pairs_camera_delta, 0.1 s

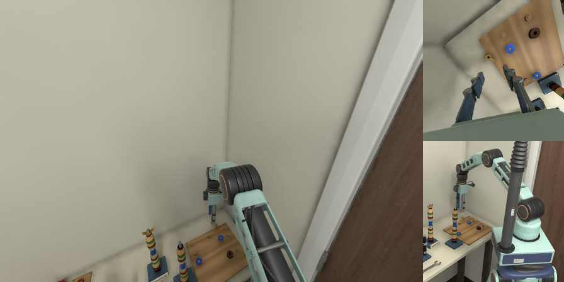R 2 427 802, -3 94 33, 19 33 -92, 54. Base. Camera 799, 0 -93 -38

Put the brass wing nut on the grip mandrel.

position x=+6 y=+11 z=+8 rotation rx=-0.5 ry=+7.2 rz=+3.4 | base forward=+0 left=+0 turn_left=+0.0
